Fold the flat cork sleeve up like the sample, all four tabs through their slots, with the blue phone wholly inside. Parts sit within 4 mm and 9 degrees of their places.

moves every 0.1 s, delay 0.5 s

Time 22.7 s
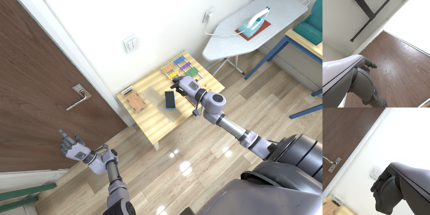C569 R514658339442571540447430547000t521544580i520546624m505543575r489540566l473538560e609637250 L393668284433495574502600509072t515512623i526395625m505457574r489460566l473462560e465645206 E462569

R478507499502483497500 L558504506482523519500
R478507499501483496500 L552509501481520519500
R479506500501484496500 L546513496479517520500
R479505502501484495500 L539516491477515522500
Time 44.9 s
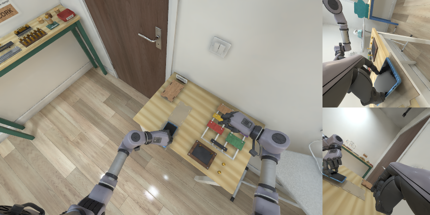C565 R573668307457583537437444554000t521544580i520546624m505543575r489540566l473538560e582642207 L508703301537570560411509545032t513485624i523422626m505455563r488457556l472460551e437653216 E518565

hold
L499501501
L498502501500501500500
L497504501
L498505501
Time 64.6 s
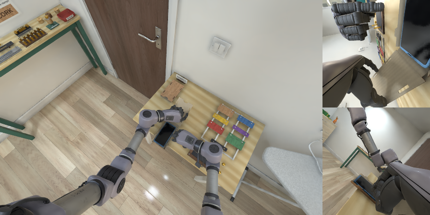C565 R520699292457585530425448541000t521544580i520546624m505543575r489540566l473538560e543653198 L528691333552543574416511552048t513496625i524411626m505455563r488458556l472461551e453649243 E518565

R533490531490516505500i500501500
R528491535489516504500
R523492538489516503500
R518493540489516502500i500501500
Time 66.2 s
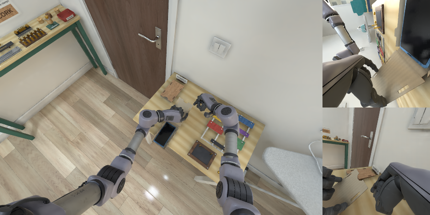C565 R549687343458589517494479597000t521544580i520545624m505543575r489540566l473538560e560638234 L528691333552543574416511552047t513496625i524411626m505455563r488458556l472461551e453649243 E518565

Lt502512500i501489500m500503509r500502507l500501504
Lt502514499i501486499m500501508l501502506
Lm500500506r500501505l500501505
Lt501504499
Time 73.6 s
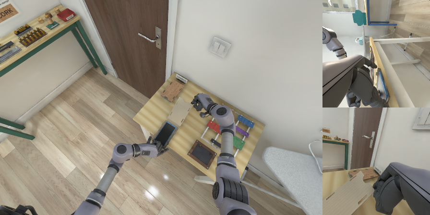C565 R546688342458589517494478597000t521544580i520545624m505543575r489540566l473538560e557639233 L497707289547557567415509552071t515512623i526395625m505457575r489460566l473462559e428650203 E518565

Lt500492501i500506501
Lt500489501i499509501
Lt500499500i499508500
Lt500495502i500505502m500500499r500500499
Lt500488503i500509503m500500497r500500497l500500498
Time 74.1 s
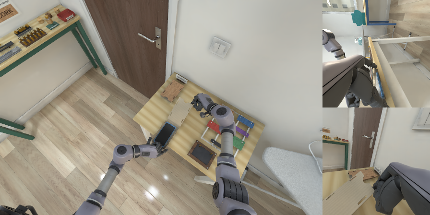C565 R546688342459589517494478597000t521544580i520545624m505543575r489540566l473538560e557639233 L496708288547556568415509552071t515512623i526395625m505457575r489460566l473462559e429651203 E518565

Lt500480503i499514503
Lt501483502m500500497r500500497l500500497
Li499512501m500500497r500500497
Lm500500497r500500497l500500498
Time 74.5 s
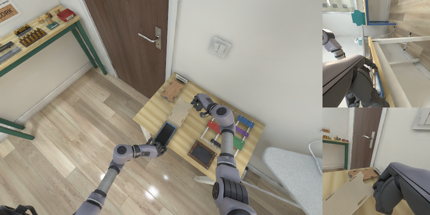C565 R546688342459589517494478597000t521544580i520545624m505543575r489540566l473538560e557639233 L496708288547556568415509552061t515506624i525404626m505457575r489460566l473462559e429651203 E518565

L501500501m500500497r500500497l500500498
Lm500500497r500499497l500500498
Lm500500497r500499497l500499498
L500500500
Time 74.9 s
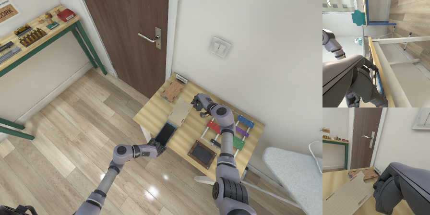C565 R546688342459589517494478597000t521544580i520545624m505543575r489540566l473538560e557639233 L496708288547556568415509552051t514498626i525408628m505457571r489460562l473462557e428650203 E518565

Lm500500497r500499498l500499498
hold
R499498499
R497496498500499500500 Lm500499499r500498499l500499499
R494493495501496499500
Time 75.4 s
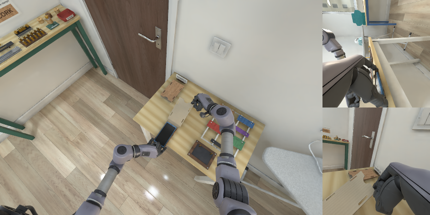C565 R546688342459589517494478597000t521544580i520545624m505543575r489540566l473538560e557639233 L496708288547557568415509552051t514498626i525408628m505457566r488459558l473462554e428651203 E518565

R491488492502494498500
R488485487504492497500
R486483483505491497500
R483482478505491497500
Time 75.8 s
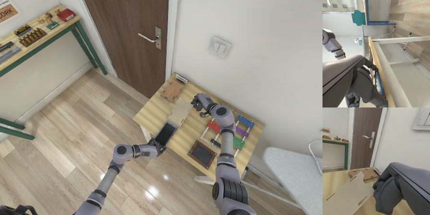C565 R545687342459589517494478597000t521544580i520545624m505543575r489540566l473538560e557639233 L496708288547556568415509552051t514498626i525408628m505457564r488458556l473461552e428651203 E518565

R481481473506491498500
R478483469507491499500 L500500500
R475486466507491500500
R473492466507491501500
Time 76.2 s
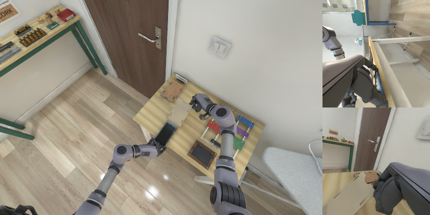C565 R541682338460590517484475595000t521544580i520545624m505543575r489540566l473538560e556642230 L496708288547556568415509552051t514498626i525408628m505456563r488457555l472460551e428651203 E518565

R473499468506491501500
R474507472506492501500
R476514478505493501500
R481515485503495500500
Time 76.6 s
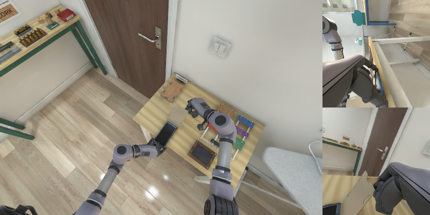C565 R533674326461590521471467590000t521544580i520545624m505543575r489540566l473538560e551647219 L496708288547557568415509552051t514498626i525408628m505456563r488457555l472460551e428651203 E518565

R488513492502497500500
R494508497
hold
hold
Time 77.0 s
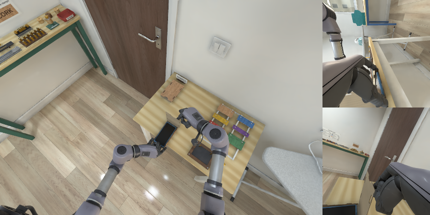C565 R522675314458587524461458582000t521544580i520545624m505543575r489540566l473538560e542651207 L496708288547557568415509552051t514498626i525408628m505456563r488457555l472460551e428651203 E518565

hold
hold
R494507495501497500500
R488514491503493500500
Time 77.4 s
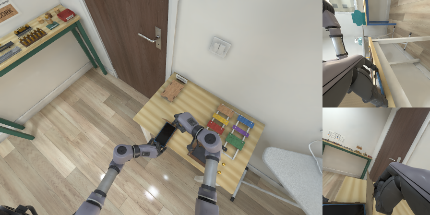C565 R517679310456586525458456580000t521544580i520545624m505543575r489540566l473538560e537652203 L496708288547556568415509552051t514498626i525408628m505456563r488457555l472460551e428651203 E518565

R485519489505490500500 L500500500
R486521490508488500500
R488524491508485499500
R491525494507484499500
R494525498507483498500 L500500500500500499500
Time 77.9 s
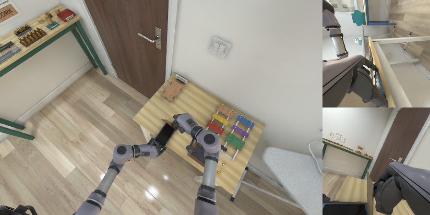C565 R516681309456586525456455578000t521544580i520545624m505543575r489540566l473538560e537652203 L496708288547556568415509552051t514498626i525408628m505456563r488457555l472460551e428651203 E518565

R496522499507484498500 L500500500
R498519500507485498500
R500516501507486498500
R500513501506489498500i500502501
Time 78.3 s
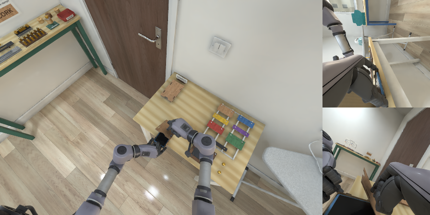C565 R510690305452584524442448563000t521544580i520545624m505543575r489540566l473538560e536651203 L496708288547556568415509552051t514498626i525408628m505456563r488457555l472460551e429651203 E518565

R500509501504492498500
R500505500502495498500i500503501
Ri500503501
Ri500503501
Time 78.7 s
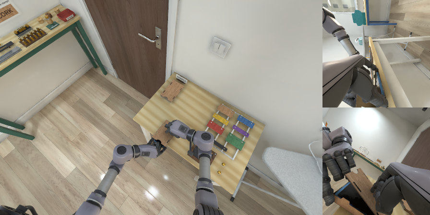C565 R508699305448583522429444542000t521544580i520545624m505543575r489540566l473538560e540650212 L496708288548556568415510552051t514498626i525408628m505456563r488457555l472460551e429651203 E518565

hold
hold
L500500500498500502500t502490501i499509501m500499500
L500499501495500503500t502491501i499508501
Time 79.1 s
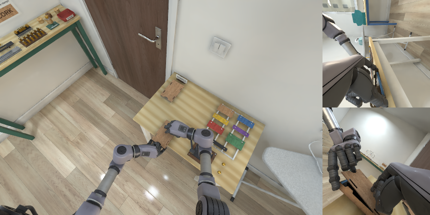C565 R508702305448583521423444531000t521544580i520546624m505543575r489540566l473538560e544648219 L497708288548556568415510552051t514498626i525408628m505456563r488457555l472460551e429651203 E518565

L501498502491500505500t503492501
L502498502489500507500t502493501i499508501
Ri500501500 L502498502487500509500i499507501
L502498502486500509500
L501499503486500509500
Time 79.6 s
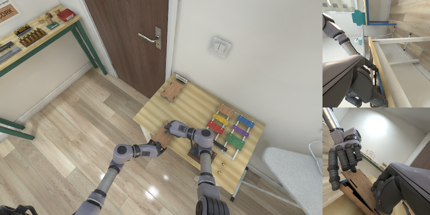C565 R508702305448583521423444532000t521544580i520548625m505543575r489540566l473538560e544648219 L497708288547558567415509552052t514498626i525408628m505455563r488457555l472460551e428651203 E518565

Ri500503501 L501499503487500509500t502493500
Ri500504501 L501499502489500507500
L501500502493500505500t501494500
L500500501496500502500
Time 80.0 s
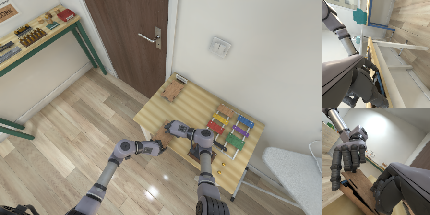C565 R508702305448583521423444532000t521544580i520547624m505543575r489540566l473538560e544648219 L497708289539573556414508550052t515498626i525408628m505455563r488457555l472460551e428651207 E518565

Ri500504501 Li500508500
hold
Lt501493501
Ri500505501
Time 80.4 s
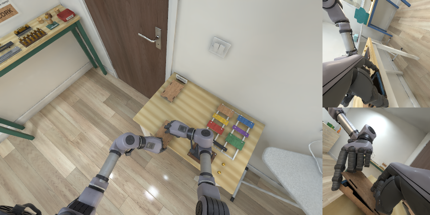C565 R508702305448583521423444532000t521544580i520547624m505543575r489540566l473538560e543648219 L497708289530585543413507549052t515498626i525407628m505455563r488457555l472460551e429652214 E518565

Lt501491501
hold
hold
Ri500505501 L500500500498500502500
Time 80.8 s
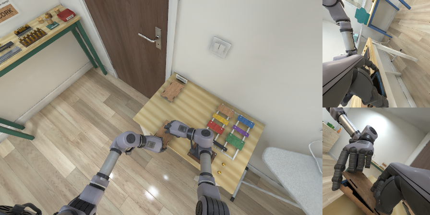C565 R508702305448583521423444532000t521544580i520547624m505543575r489540566l473538560e543648219 L497708289530586541413507549053t515499626i525408627m505455563r488457555l472460551e429653215 E518565

L501500501496500503500
Ri500506501 L501499501495501503500
L501499501496500503500
L500500501497500502500
hold
Ri500505501 L500500500
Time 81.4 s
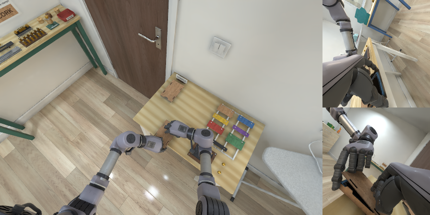C565 R508702305448583521423444532000t521544580i520548625m505543575r489540566l473538560e544648219 L497708289529587540413507549052t515499626i525408627m505455563r488457555l472460551e429653216 E518565

Ri500505501
Ri500506501
hold
hold
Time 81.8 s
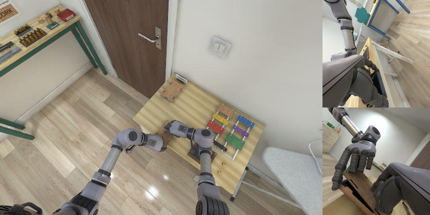C565 R508702305448583521423444532000t521544580i521549625m505543575r489540566l473538560e544648219 L497708289526590535413506549052t515499626i525408627m505455563r488457555l472460551e431653218 E518565

L500500500499500501500
hold
L501500500498500502500
L501500500
L501500501498500501500
L500500500
Lt500492500
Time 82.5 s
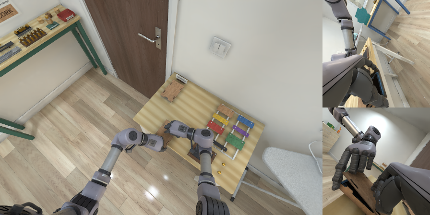C565 R508702305448583521423444532000t521544580i521550625m505543575r489540566l473538560e544648219 L497708289525591534413506549052t515499626i525408627m505455563r488457555l472460551e431653219 E518565

hold
Ri500504501
Lt500491500i500509500
hold
